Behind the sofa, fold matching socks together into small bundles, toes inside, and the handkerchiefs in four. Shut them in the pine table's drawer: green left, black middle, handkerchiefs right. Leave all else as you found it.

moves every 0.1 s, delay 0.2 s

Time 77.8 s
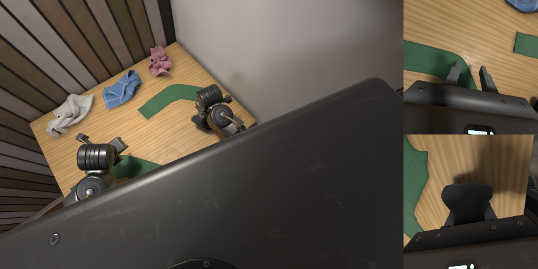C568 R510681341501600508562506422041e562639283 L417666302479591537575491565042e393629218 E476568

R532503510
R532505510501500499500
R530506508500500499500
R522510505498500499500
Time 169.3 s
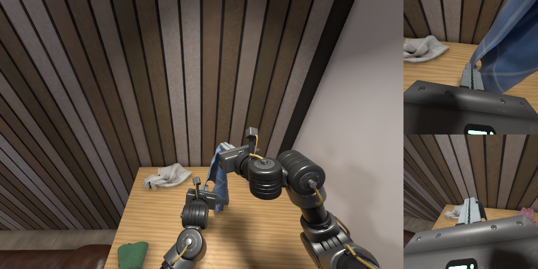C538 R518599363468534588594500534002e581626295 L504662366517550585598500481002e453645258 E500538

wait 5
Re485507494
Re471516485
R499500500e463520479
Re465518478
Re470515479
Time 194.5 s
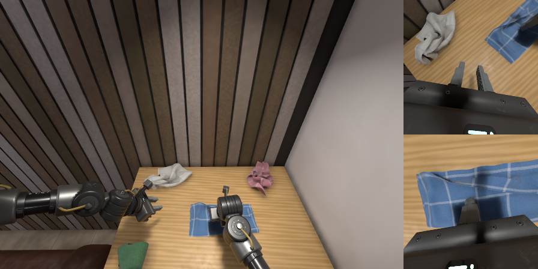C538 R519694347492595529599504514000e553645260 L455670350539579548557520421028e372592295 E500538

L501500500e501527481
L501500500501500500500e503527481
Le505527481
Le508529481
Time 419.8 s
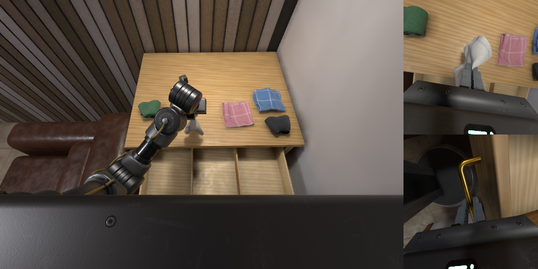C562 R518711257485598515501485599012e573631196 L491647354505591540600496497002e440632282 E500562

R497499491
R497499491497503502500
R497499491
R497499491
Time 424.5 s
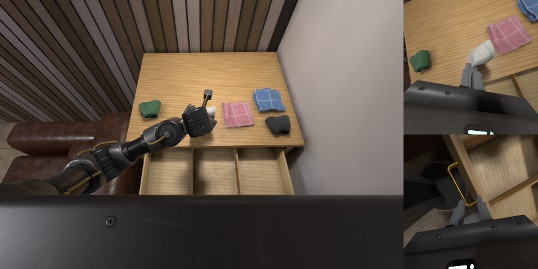C562 R528687253482592534525471592029e573613172 L500648350505579562581533452002e427626293 E500562

R522496521507510497505 L507501496501511508500
R523496522507509497500 L506501496502510508500
R523497522506509498500 L506500497501509507500
R523499522505509498500 L505500497500508506500
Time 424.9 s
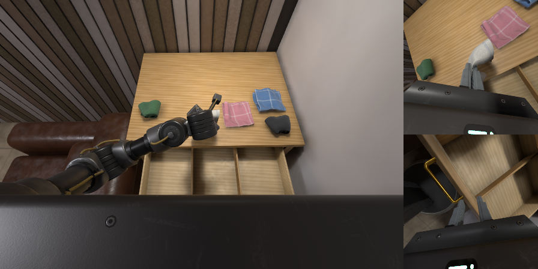C562 R537685260491589545535460585034e572614172 L503648348505578563569543441002e428625294 E500562

R522500522505508498500 L505500497500507506500
R518500518504506498500 L504500498501505505500
R513499513503505499500 L503500499501504503500
R507500507
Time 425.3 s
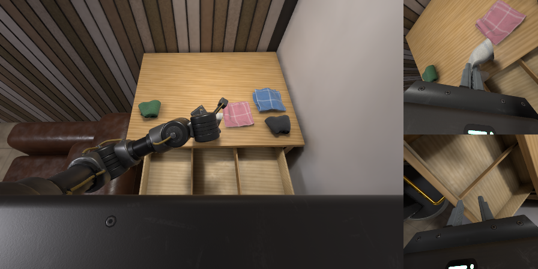C562 R546684269499585552543453577034e574617175 L505648347504578563558549435002e430625294 E500562

L500500499500501501500
hold
hold
hold
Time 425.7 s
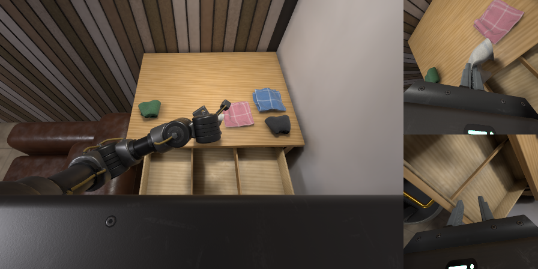C562 R548684272501584554545452575034e574617176 L506648346504578563555551434002e431624294 E500562

hold
hold
hold
hold
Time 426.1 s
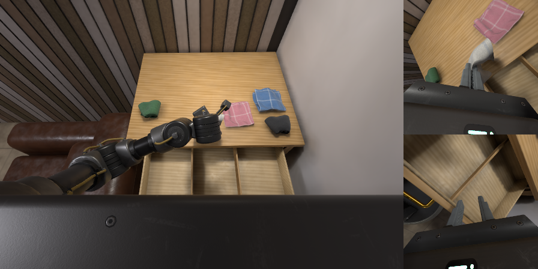C562 R548684272501584554545452575034e574617176 L506648346504578563555551434002e431624294 E500562

hold
hold
B500500494
B500500482
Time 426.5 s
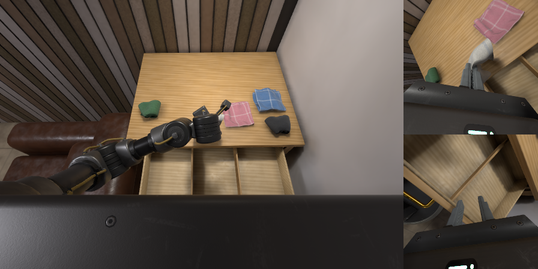C562 R548684272501584554545452575034e574617176 L506648346504578563555551434002e431624294 E500562

B500500467
L502499500 B500500454
B500500444
R501500499 B500500435
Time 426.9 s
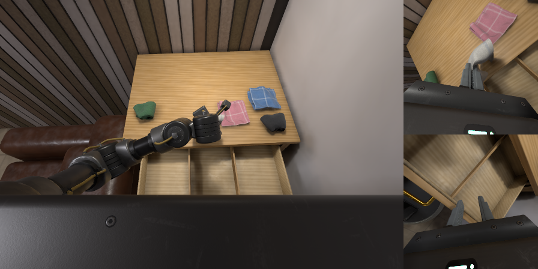C562 R548684272502584554545452575034e573617174 L506648346504578563555551434002e432624296 E500562

B500500430
B500500427
B500500427
B500500430
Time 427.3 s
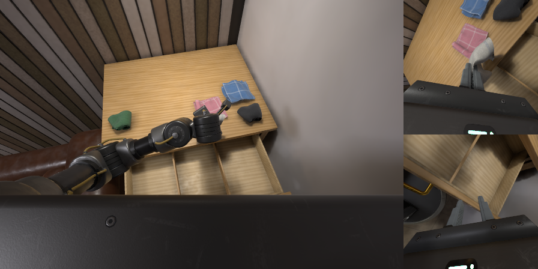C562 R548684271501584554545452575034e573617174 L506648346504578563555551434002e433624296 E500562

B500500436
B500500445
B500500454
B500500468
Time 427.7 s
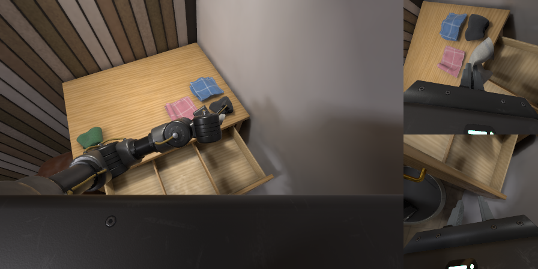C562 R548684271501584554545452575034e573617174 L506648346504578563555551434002e432624296 E500562

L499500500 B500500482
R499499501
L498500500
hold
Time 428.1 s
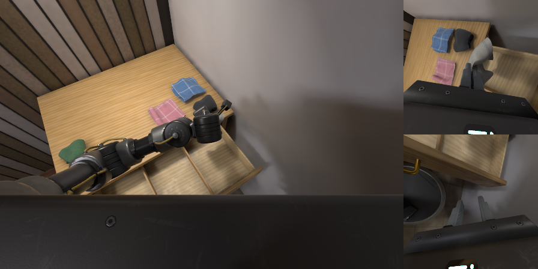C562 R548684272501584554545452575034e574617176 L506648346504577563555551434002e431624295 E500562

hold
hold
hold
hold
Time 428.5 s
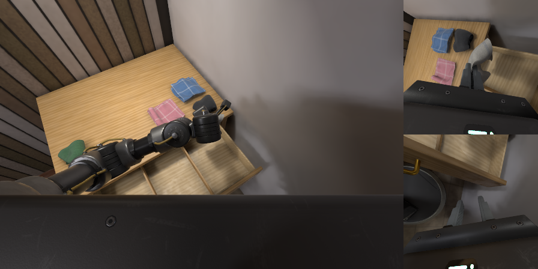C562 R548684272501584554545452575034e574617176 L506648346504577563555551434002e431624294 E500562

hold
hold
hold
hold
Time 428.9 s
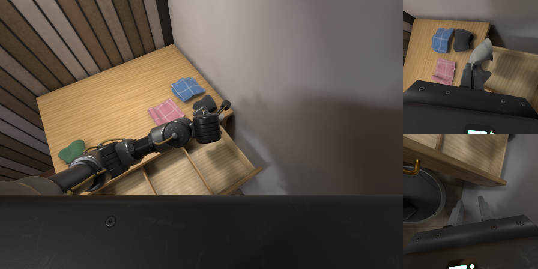C562 R548684272501584554545452575034e574617176 L506648346504578563555551434002e431624294 E500562

hold
L500501500
L500506499498500500500
L501512498495500500500
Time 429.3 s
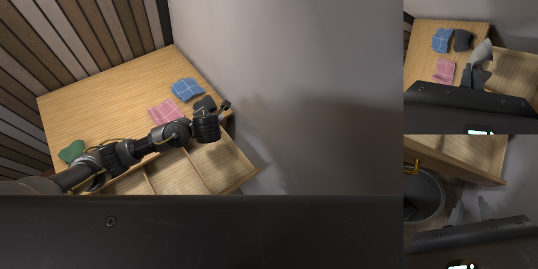C562 R548684272501584554545452575034e574617176 L506648346504578563555551434002e431624294 E500562

L501521497493500501500
L501527498492500501500
L501530498492500501500
L500530499493500500500
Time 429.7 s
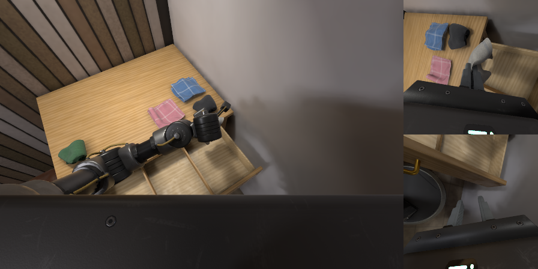C562 R548684272501584554545452575034e574617176 L506656346503583556554545430002e434628289 E500562

L499530500494500500500
L499529502494500500500
L497527504494500500500
L495525508494500500500
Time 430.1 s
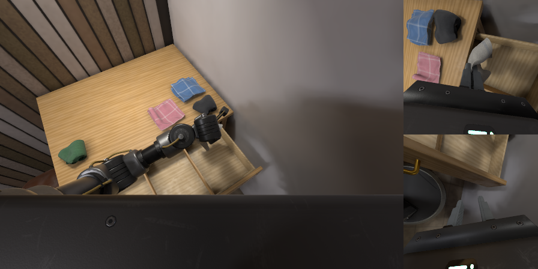C562 R548684272501584554545452575034e574617176 L506668346503588548554539426002e436631285 E500562

L492523512495500500500
L491521515496500500500
L493522510497500500500
L498525502498501499500
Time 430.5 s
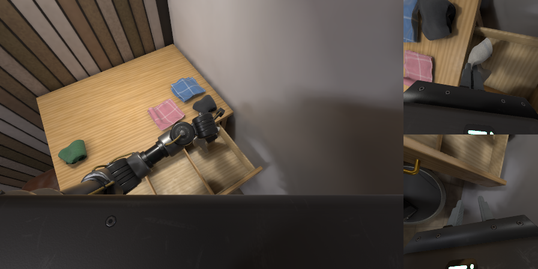C562 R548684272501584554545452575034e574617176 L503678350503591541555533423002e439631283 E500562

L505523491497501499500
L510517483496501498500
L514510478496500498500
L515505476497500498500
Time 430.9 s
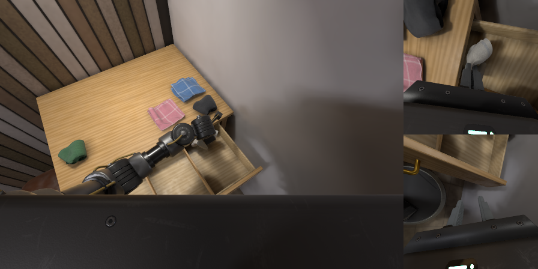C562 R548684272501584554545452575034e574617176 L505687348504593537554529421002e440632282 E500562

L514502479497501498500
L510501485
L505500492499500499500
hold
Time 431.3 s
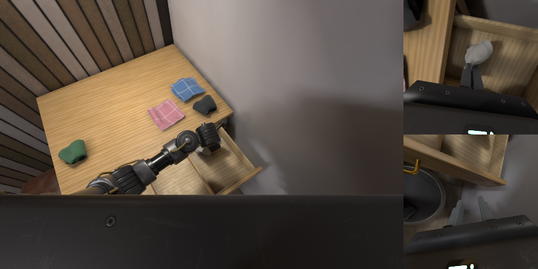C562 R548684272501584554545452575034e574617176 L510688340507594533554525420002e443634278 E500562

hold
hold
hold
hold
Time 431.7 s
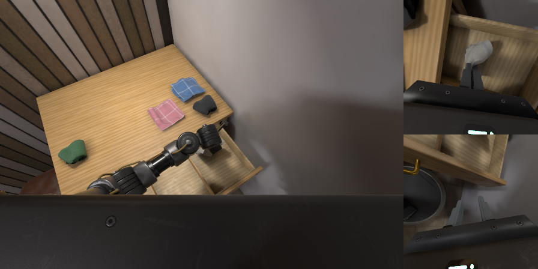C562 R548684272501584554545452575034e574617176 L510688339507594533555524420002e443634277 E500562

hold
hold
hold
hold
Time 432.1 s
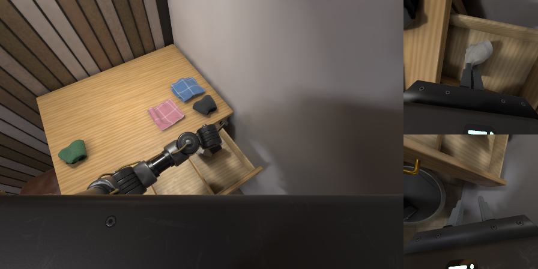C562 R548684272501584554545452575034e574617176 L510688339507594533555524420002e443634277 E500562

hold
L499497502500501501500
L497493504500501502500
L494488508501502504500
L492486511502503505500
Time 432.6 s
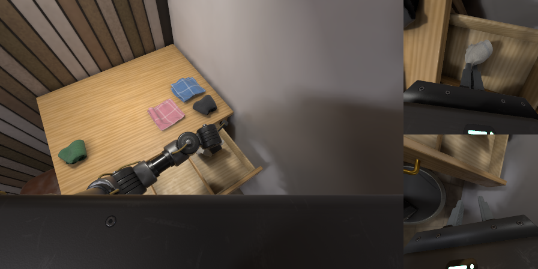C562 R548684272501584554545452575034e574617176 L510687340506594533554525419002e443634278 E500562

L490486513503504507500
L488488514504505508500
L486490515504506508500
L485492514504506508500
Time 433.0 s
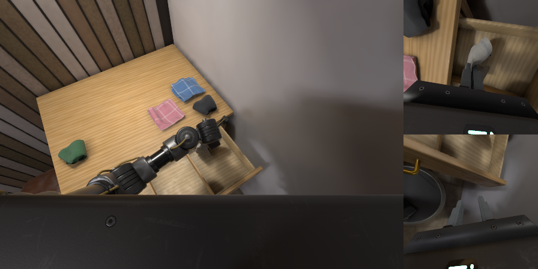C562 R548684272501584554545452575034e574617176 L507682344501593536548532418002e442632282 E500562

L487494512504504507500
L490496509503503506500
L495498505502502504500
hold
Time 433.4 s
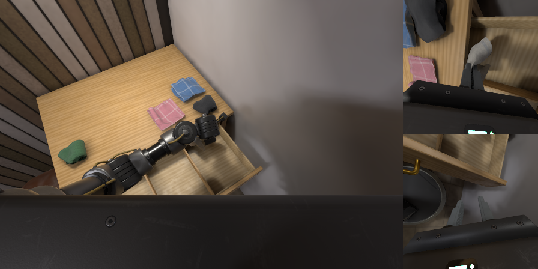C562 R548684272501584554545452575034e574617176 L501679349494591542539541417002e438629287 E500562

hold
hold
hold
hold
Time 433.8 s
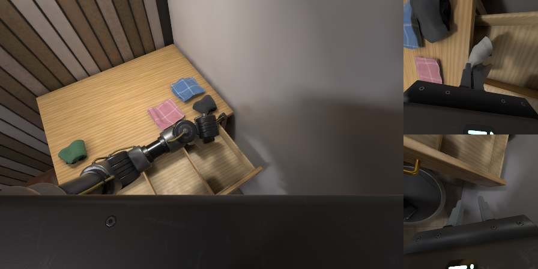C562 R548684272501584554545452575034e574617176 L500679350492590543536543417002e438629288 E500562

L500500500
hold
hold
L496502497500502501500
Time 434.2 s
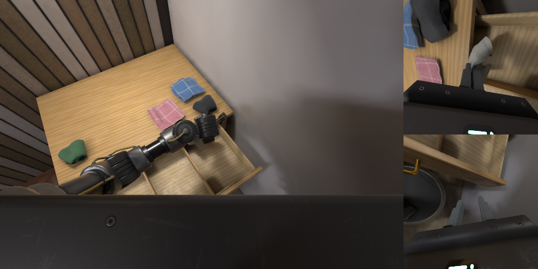C562 R548684272501584554545452575034e574617176 L500679350492590543536543417002e438629288 E500562

L493504495500504503500
L490509492500507504500
L490513491500508505500
L495518491499506504500
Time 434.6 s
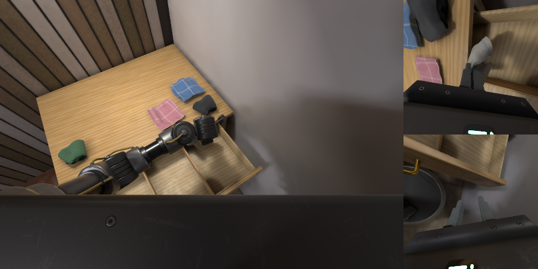C562 R548684272501584554545452575034e574617176 L498680348491590544531544416002e435629287 E500562

L501520492498504502500
L507520492497502499500
L511519491497500498500
L514516491497498497500
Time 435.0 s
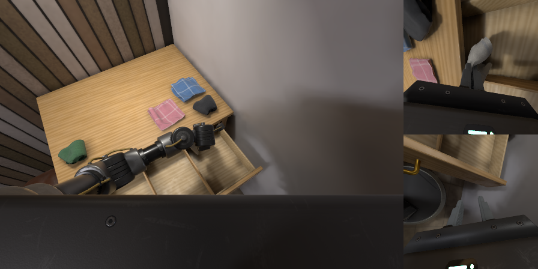C562 R548684272501584554545452575034e574617176 L498688345492590542524543413002e434629287 E500562

L517513490496497496500
L519510489495496495500
L520508488496496494500
L520506488496495494500
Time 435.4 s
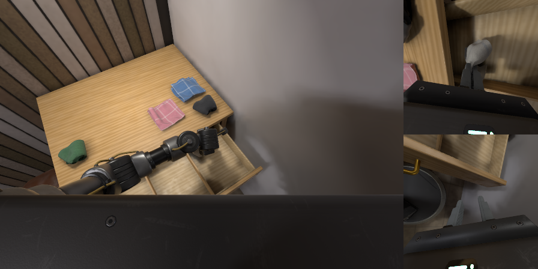C562 R548684272501584554545452575034e574617176 L504694341495593537529537412002e440630285 E500562

L520506487496495494500
L516503489497495495500
L512501493498497496500
L506500496
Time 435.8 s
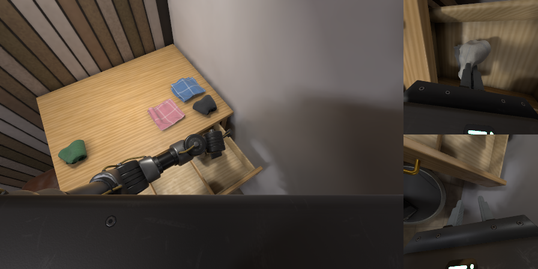C562 R548684272501584554545452575034e574617176 L512696336500595532538530412002e446632281 E500562

hold
hold
L500500500500499500500
hold
L500500500
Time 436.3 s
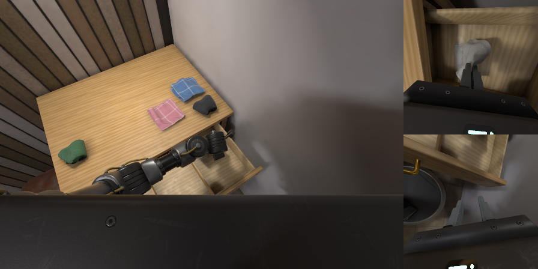C562 R548684272501584554545452575034e574617176 L514696335501595531540528413002e447632280 E500562

hold
Le499498505
L500500500e498496509
Le498494512
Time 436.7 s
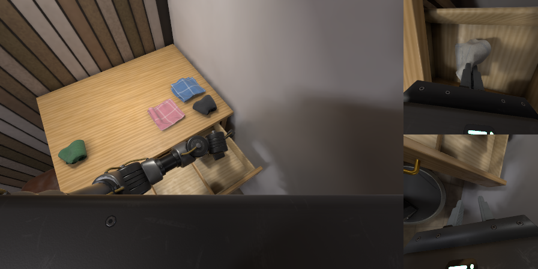C562 R548684272501584554545452575034e574617176 L514696335501595531540528413002e447632281 E500562

Le499494512
L502501497499500499500
L505503493499499497500
L510506488498498496500
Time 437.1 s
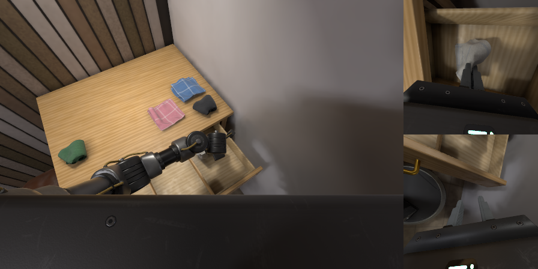C562 R548684272501584554545452575034e574617176 L514696335501595531541528413002e446630285 E500562

L512508486498497495500
L514509484497497495500
L514510483497497494500
L513510483496497494500
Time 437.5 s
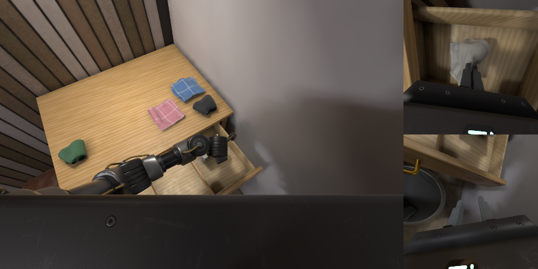C562 R548684272501584554545452575034e574617176 L518699330506596528545523414002e447631282 E500562

L512511483496498495500
L511511483496498495500
L511512484497498495500
L511512484496498496500
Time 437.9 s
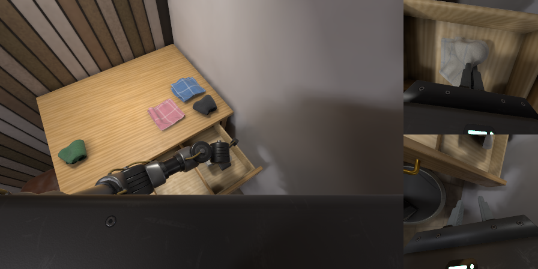C562 R548684272501584554545452575034e574617176 L523704323512596524550515414002e449633278 E500562

L511513483495498496500
L510514484494498495500
L509516486494499495500
L506514489495499496500e506498499
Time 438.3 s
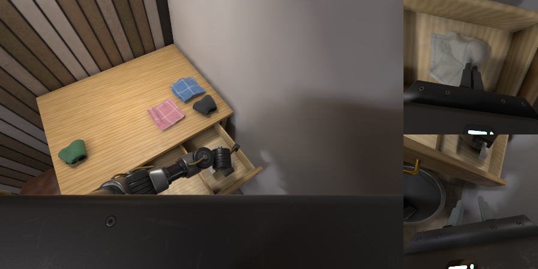C562 R548684272501584554545452575034e574617176 L528709316517597518553506415002e452634275 E500562

L504511492495499497500e505497503
L502506496
hold
hold
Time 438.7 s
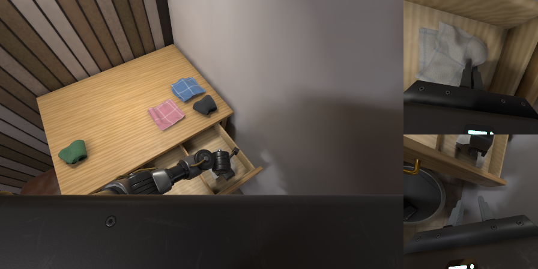C562 R548684272501584554545452575034e574617176 L530714313521597512554498416002e454633275 E500562

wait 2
L500498500500500500518
L500497500
L500496500
L500497500
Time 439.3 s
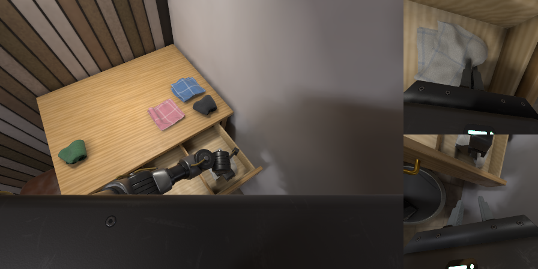C562 R548684272501584554545452575034e574617176 L530713313521597512554498416002e454633274 E500562

L500498500
hold
hold
hold
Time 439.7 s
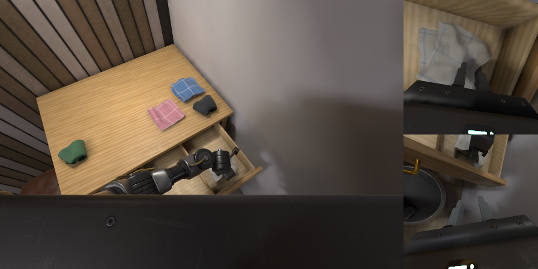C562 R548684272501584554545452575034e574617176 L530712313521597512554498416020e454633274 E500562

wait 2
L501496497501500501504
L503492493502500501506
L506487489503500502500
L506483488504500502509
L502479491504500502500
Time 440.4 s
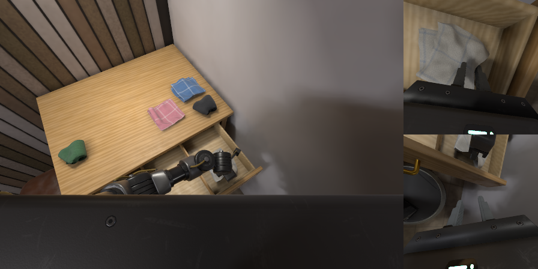C562 R548684272501584554545452575034e574617176 L531710310520597514554501416026e453634273 E500562

L496476495504499502504
L492475499503499501500
L491475501503500501505
L490476502504500501500
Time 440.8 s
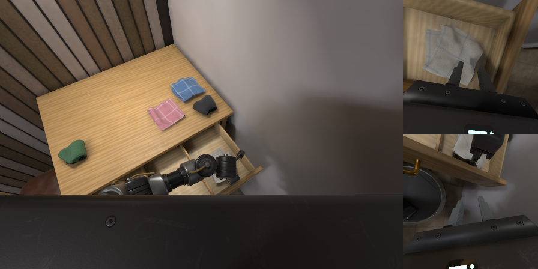C562 R548684272501584554545452575034e574617176 L530700308518596519554507416034e450636270 E500562

L488476502504500501504
L486477502504501501500
L485478504504502501505
L484480506505503501500
